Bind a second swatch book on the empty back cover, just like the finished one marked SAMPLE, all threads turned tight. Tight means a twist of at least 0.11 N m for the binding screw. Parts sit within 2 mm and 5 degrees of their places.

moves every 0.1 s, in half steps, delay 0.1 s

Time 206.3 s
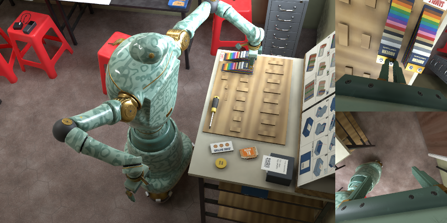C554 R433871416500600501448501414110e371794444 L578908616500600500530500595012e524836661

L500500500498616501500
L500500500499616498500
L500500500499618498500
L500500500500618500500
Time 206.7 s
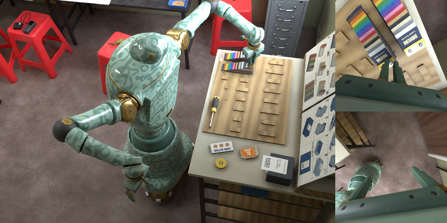C554 R433871416500600501448501414110e371794444 L578908616500600499596500527012e524836661

L500500500500616500500
L500500500499618498500
L500500500499618498500
L500500500500618500500
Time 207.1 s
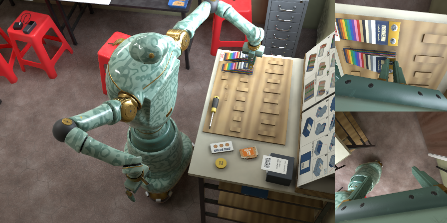C554 R433871416500600501448501414110e371794444 L578908616500600499581499442012e524836661

L500500500500616500500
L500500500500618500500
L500500500499618498500
L500500500497618499500
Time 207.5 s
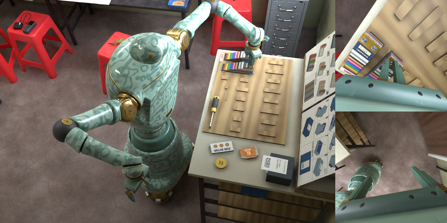C554 R433871416500600501448501414110e371794444 L578908616500600500507500400012e524836661

L500500500500618500500
L500500500500616500500
L500500500500618500500
L500500500500590500500
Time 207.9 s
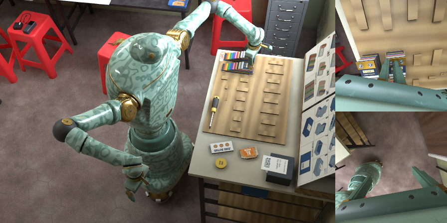C554 R433871416500600501448501414110e371794444 L578908616500600500428500431012e524836661

L500500500500546500500
hold
hold
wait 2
L500502500
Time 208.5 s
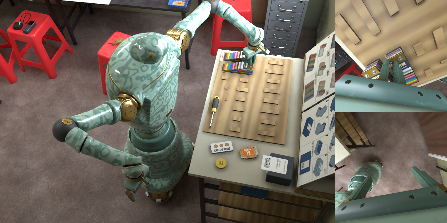C554 R433871416500600501448501414110e371794444 L578908616500600500415500447012e524836661

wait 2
L500502500498500501510
L500502500498500501504
L500500500500474500500
L500494500500426500500
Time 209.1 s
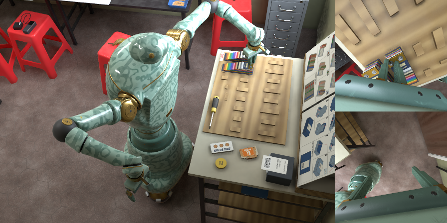C554 R433871416500600501448501414110e371794444 L578909616500600499419500441016e524836661

L498492501500392500500
L499496503500384500500
L501500502500384500500
L500500500501382502500
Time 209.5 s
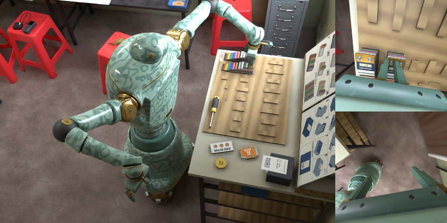C554 R433871416500600501448501414110e371794444 L578908616500600499490499400016e523835661

L500500500501382502500
L498500501501382502500
L498500501500384500500
L500498500500384500500
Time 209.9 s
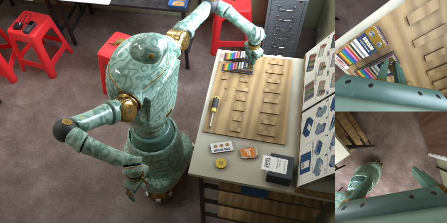C554 R433871416500600501448501414110e371794444 L578908616500600499571499430016e523835661

L500498500501382502500
L500500500501384502500
L500500500501382502500
L498500501501384502500
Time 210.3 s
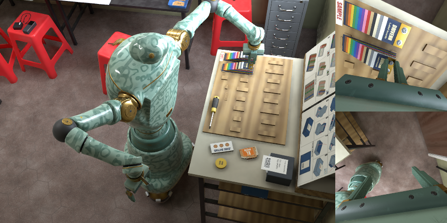C554 R433871416500600501448501414110e371794444 L578908616500600499599500510016e523836661

L498500501501382502500
L500500500500382500500
L500500500500382500500
L498498501501384502500
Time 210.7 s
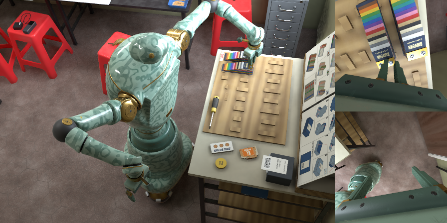C554 R433871416500600501448501414110e371794444 L578908616500600499563501577016e523836661

L500498500501384502500
L500500500500384500500
L500500500500382500500
L498498501501382502500
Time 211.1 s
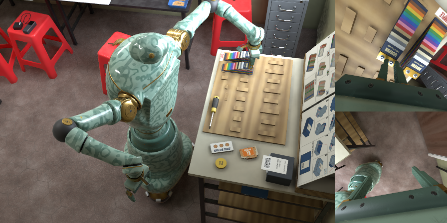C554 R433871416500600501448501414110e371794444 L578908616500600499470501595016e523835661

L500500500501382502500
L500500500500384500500
L500500500500382500500
L498500501500382500500
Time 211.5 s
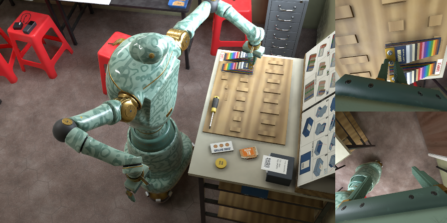C554 R433871416500600501448501414110e371794444 L578908616500600499412501547016e524836661

L500500500500410500490
L500498500500456500500
hold
hold
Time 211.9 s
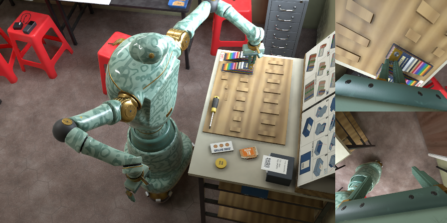C554 R433871416500600501448501414110e371794444 L578908616500600499400500496008e523835661

L500500500500528500500
L500500500500574500500
L500500500499606498500
L500500500499616498500
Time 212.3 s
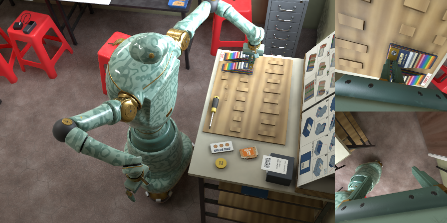C554 R433871416500600501448501414110e371794444 L578908616500600499409501542008e523835661

L500500500500616500500
L500502500500618500500
L500502500500618500500
L498502501500618500500
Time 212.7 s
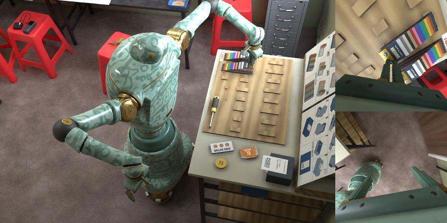C554 R433871416500600501448501414110e371794444 L578908616500600499475501597008e524836661

L498502501499618498500
L498502501499618498500
L498502501500616500500
L498502501500616500500
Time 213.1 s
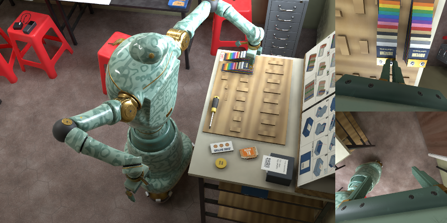C554 R433871416500600501448501414110e371794444 L578908616500600499560501580008e523835661

L498502501500616500500
L498502501500618500500
L499502503500618500500
L501502502500616500500
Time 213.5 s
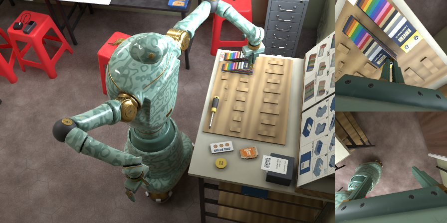C554 R433871416500600501448501414110e371794444 L578908616500600499600500504008e523836661

L501502502499616498500
L501502502499616498500
L501502502501616497500
L501502502501616497500
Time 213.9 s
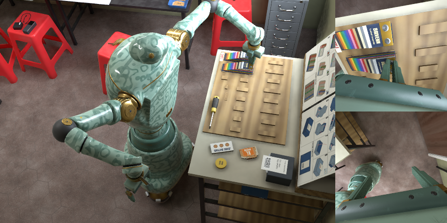C554 R433871416500600501448501414110e371794444 L578908616500600499567499426008e523836661

L501502502500618500500
L501502502500616500500
L501502502499618498500
L500502500499618498500
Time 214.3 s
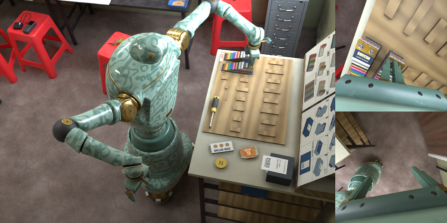C554 R433871416500600501448501414110e371794444 L578908616500600499485499401008e523836661

L500502500500618500500
L500502500500618500500
L500502500499592498500
L500502500497544499500
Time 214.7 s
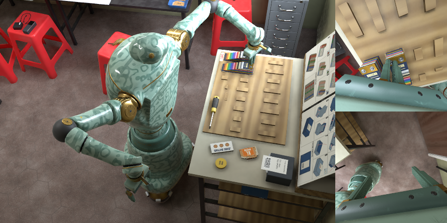C554 R433871416500600501448501414110e371794444 L578908616500600500418500443008e523835661

hold
hold
hold
L500500500500500500500
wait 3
L500500500500500500508
hold
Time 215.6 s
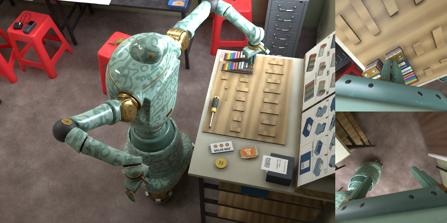C554 R433871416500600501448501414110e371794444 L578908616500600499415500448008e523835661

hold
hold
L500498500500480500500
L500498500500434500500
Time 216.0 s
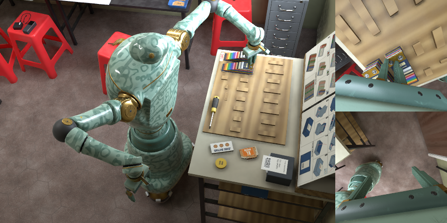C554 R433871416500600501448501414110e371794444 L578908616500600499418500443016e523835661

L499500498500396500500
L499500498501384502500
L500500500501382502500
L501500502501380502500
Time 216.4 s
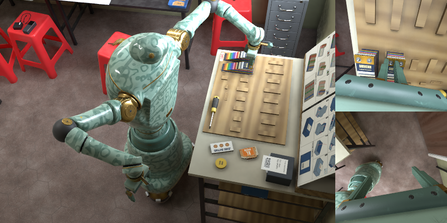C554 R433871416500600501448501414110e371794444 L578908616500600499487499401016e524836661

L498500501500382500500
L498500501500382500500
L498498501501382502500
L500498500501382502500
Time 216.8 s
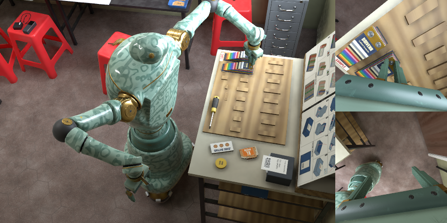C554 R433871416500600501448501414110e371794444 L578908616500600499569499428016e523835661

L500500500501382502500
L500500500501382502500
L500500500501382502500
L500500500500382500500
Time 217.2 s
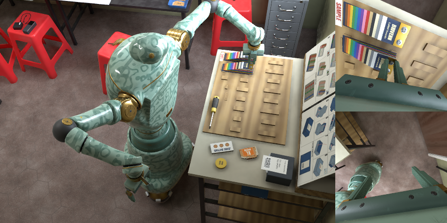C554 R433871416500600501448501414110e371794444 L578908616500600499600500509016e524836661

L498500501502382499500
L498500501501380502500
L500500500501380502500
L500500500501380502500
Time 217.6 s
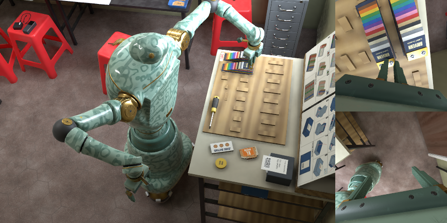C554 R433871416500600501448501414110e371794444 L578908616500600499555501584016e524836661

L500498500500382500500
L498498501500382500500
L498500501500400500491
L500500500500446500500
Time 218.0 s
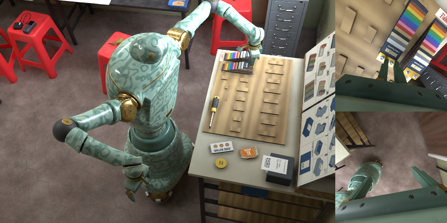C554 R433871416500600501448501414110e371794444 L578908616500600499474501597012e524836661

L500498500500484500500
hold
L500498500500518500500
L500498500500564500500
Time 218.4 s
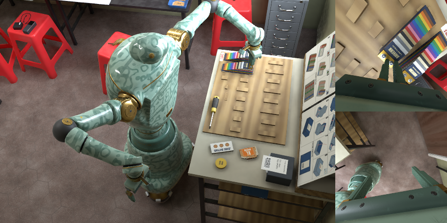C554 R433871416500600501448501414110e371794444 L578908616500600499472501596012e524836661

L500498500499602498500
L500498500499618498500
L500500500500618500500
L500500500500618500500
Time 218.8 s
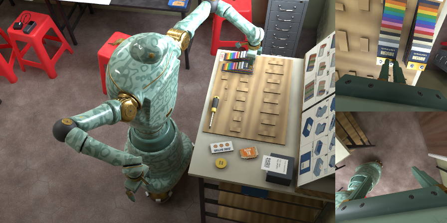C554 R433871416500600501448501414110e371794444 L578908616500600499551501586012e524836661

L500500500499618498500
L500500500499618498500
L500500500500620500500
L500500500500620500500
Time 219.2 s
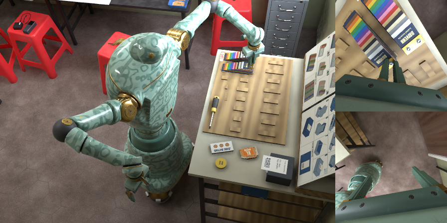C554 R433871416500600501448501414110e371794444 L578908616500600499599500514012e524836661

L500500500499618498500
L500500500499618498500
L500500500500618500500
L500500500500620500500
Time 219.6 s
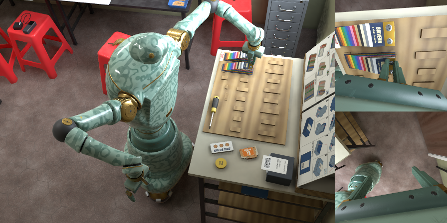C554 R433871416500600501448501414110e371794444 L578908616500600500573500431012e524836661

L500500500499618498500
L500500500497618499500
L500500500498618501500
L500500500499618498500
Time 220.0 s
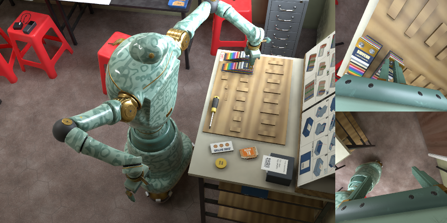C554 R433871416500600501448501414110e371794444 L578908616499600499492499400012e524837661

L500500500499618498500
L498500501499620498500
L500500500500600500500
L500500500500554500500
